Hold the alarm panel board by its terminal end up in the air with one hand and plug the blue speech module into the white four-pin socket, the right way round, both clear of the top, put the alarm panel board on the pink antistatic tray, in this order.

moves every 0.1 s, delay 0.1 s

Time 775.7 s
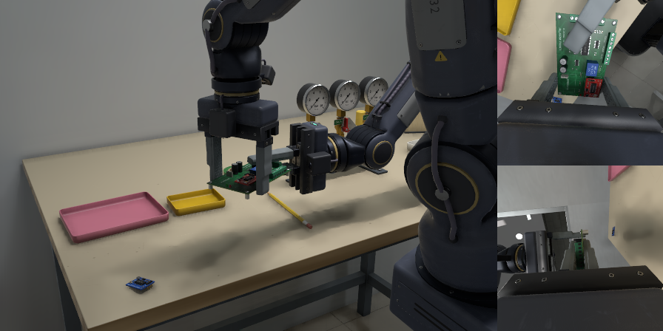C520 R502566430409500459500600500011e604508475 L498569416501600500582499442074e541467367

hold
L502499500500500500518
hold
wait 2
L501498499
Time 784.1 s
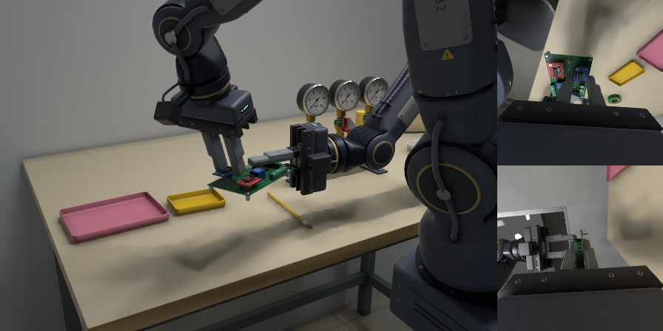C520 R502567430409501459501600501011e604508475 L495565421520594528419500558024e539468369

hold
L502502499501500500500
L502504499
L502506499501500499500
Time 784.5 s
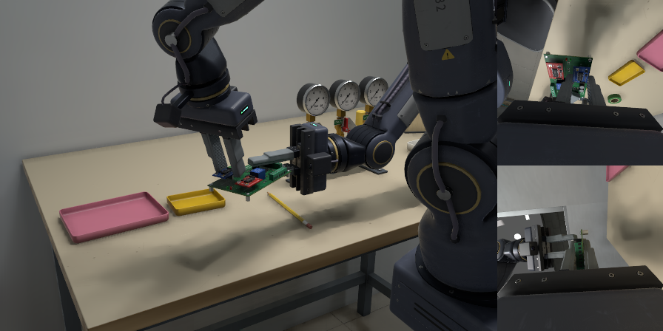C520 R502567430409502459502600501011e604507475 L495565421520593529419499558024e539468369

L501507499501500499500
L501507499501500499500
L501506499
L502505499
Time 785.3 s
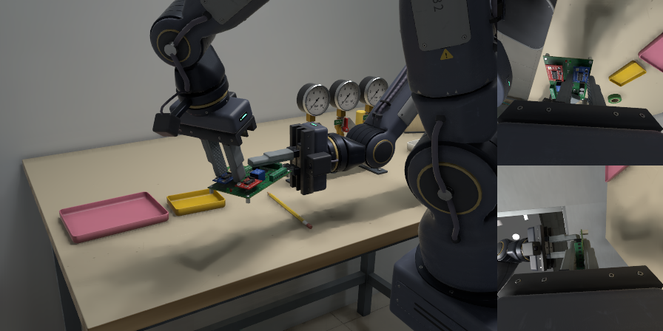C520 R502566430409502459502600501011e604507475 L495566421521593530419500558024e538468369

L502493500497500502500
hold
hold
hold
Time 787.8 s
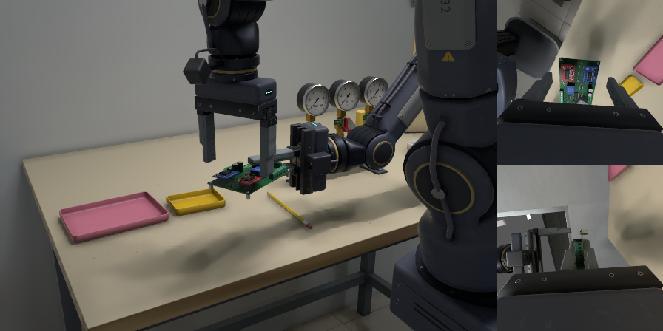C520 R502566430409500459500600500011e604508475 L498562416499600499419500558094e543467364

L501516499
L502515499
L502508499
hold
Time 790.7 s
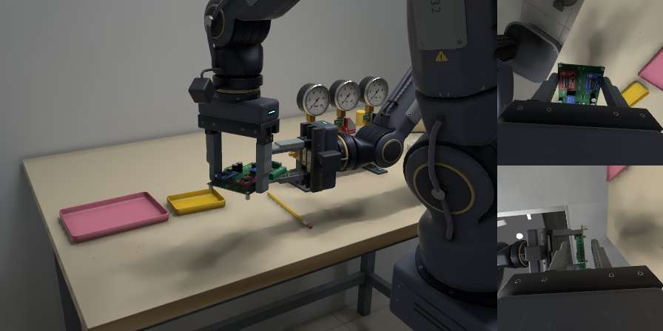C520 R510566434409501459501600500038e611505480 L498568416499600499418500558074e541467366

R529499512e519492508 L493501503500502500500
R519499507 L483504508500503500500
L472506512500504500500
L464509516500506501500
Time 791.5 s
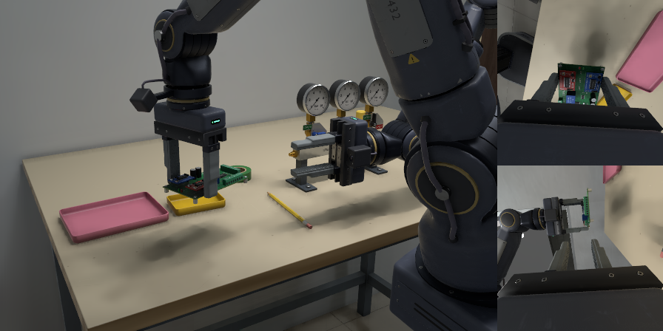C520 R520566438409501459501600500038e616503482 L475574426499600499427500569074e523474385

L455511521501508501500
L455511520501508501500e467527523
L454511521501508501500
L454510521500508501500
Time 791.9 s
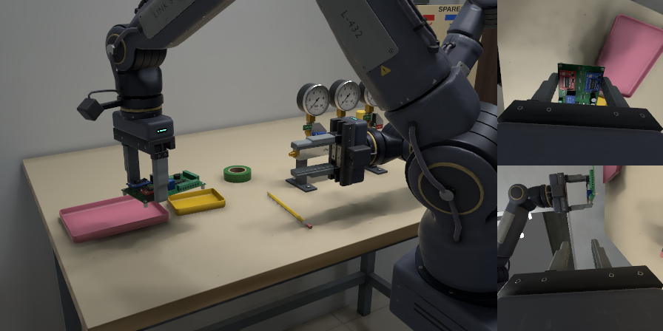C520 R520566438409501459500600500038e616503482 L455579435499600499436500577074e509485395

L457510520500508501500
L463508517501506501500
L472506512501505500500
L483503508
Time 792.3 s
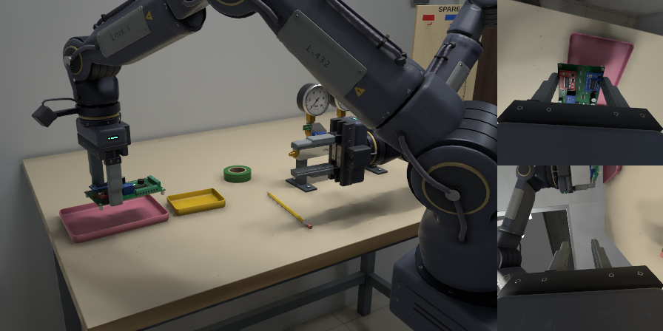C520 R520566438409501459501600500038e616503482 L437584442499600500444500583074e499498403

L490501506500502501500
L494500503
L498499501
hold
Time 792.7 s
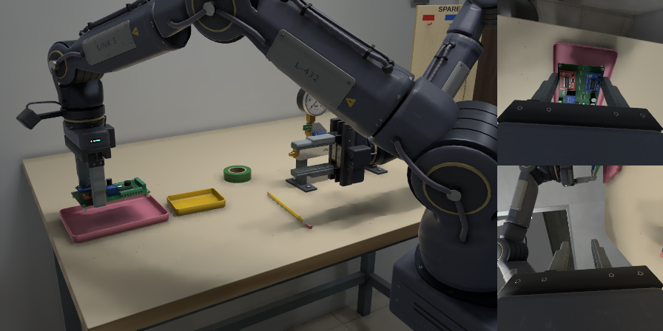C520 R520566438409500459500600500038e616503482 L433585444499600500446500584074e497502405

hold
L500508501500502500500
L499517502500504499500
L500520502
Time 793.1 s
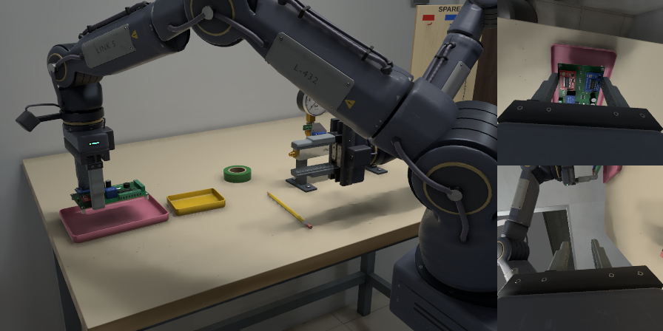C520 R520566438409500459500600500038e616503482 L432589445499600500448500586074e496504406

L501516501501502500500
L501512500
L501511499
L502506499
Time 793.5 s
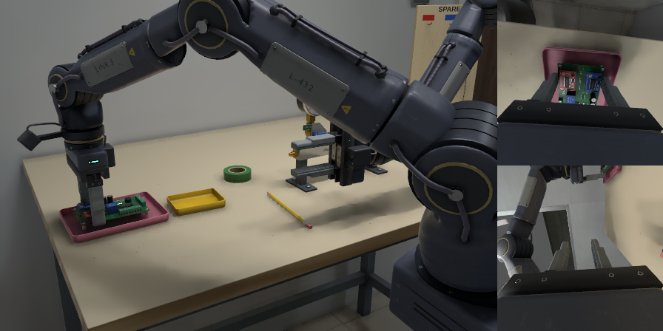C520 R520566438409500459500600500038e616503482 L432595445499600500450499586074e495507406

L502501499
hold
hold
L501499500500500500511
hold
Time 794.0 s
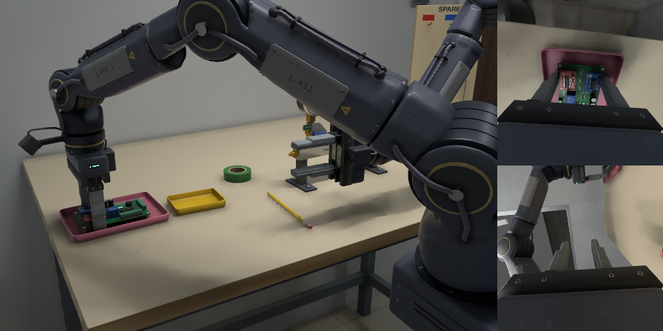C520 R520566438409500459500600500038e616503482 L432596445500600500450500586074e495507406

hold
hold
hold
hold
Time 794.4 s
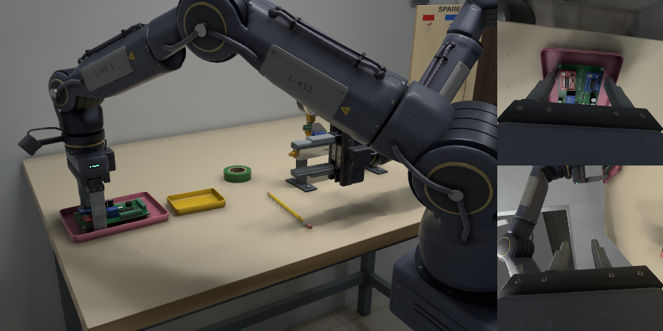C520 R520566438409500459500600500038e616503482 L432596445500600500450500586085e495507407

L501492499
L501481499
L501468499
L502462500
L502461500
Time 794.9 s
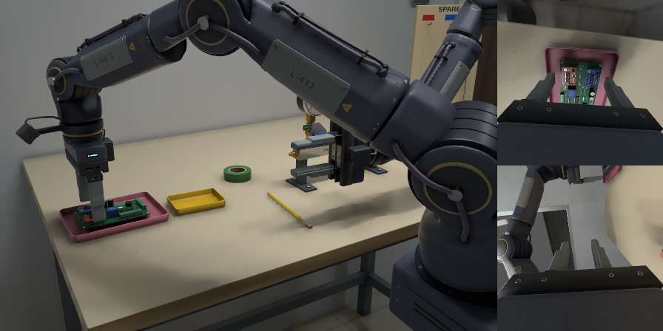C520 R520566438409500459500600500038e616503482 L432589445500600500450500586085e496505406

L502467499
L501478499
L501489499
hold
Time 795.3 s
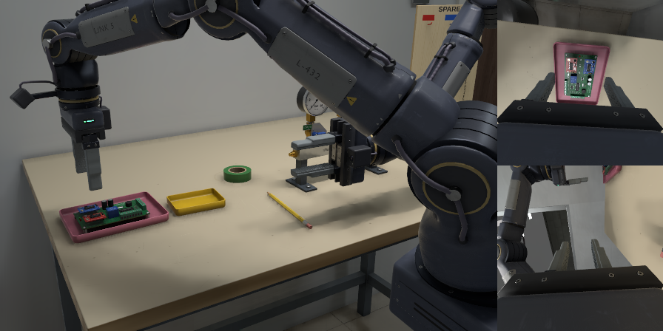C520 R520566438409500459500600500038e616503482 L432576445500600500450499586085e499500405

hold
hold
L502499500
hold
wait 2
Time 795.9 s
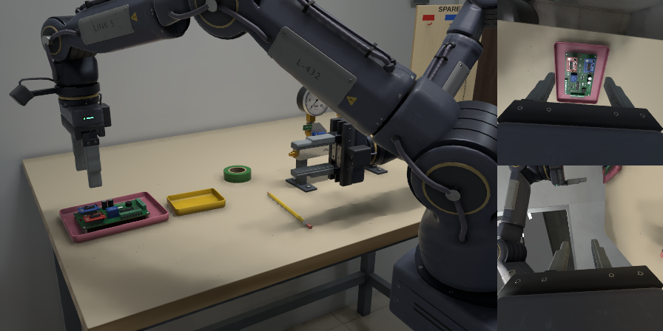C520 R520566438409500459500600500038e616503482 L432576445500600500450500586085e499500405

hold
hold
hold
hold
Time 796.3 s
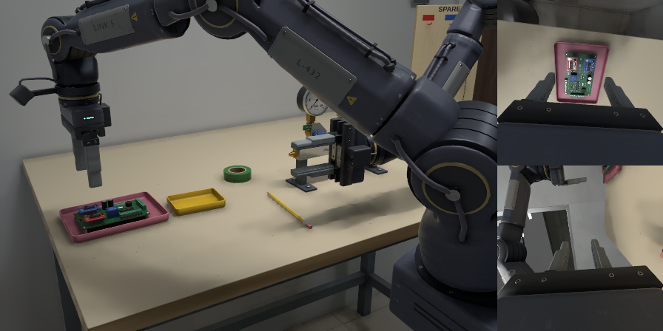C520 R520566438409500459500600500038e616503482 L432576445500600500450500586085e499500405

hold
hold
hold
hold
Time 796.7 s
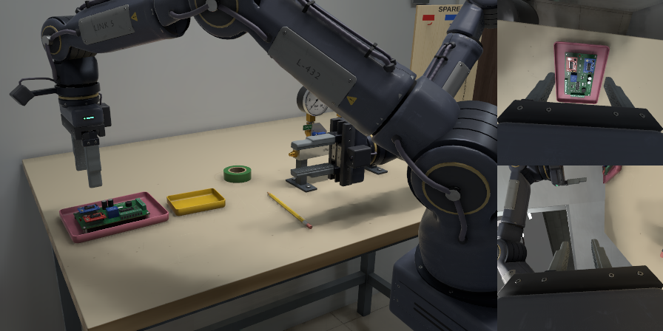C520 R520566438409500459500600500038e616503482 L432576445500600500450500586085e499500405

done
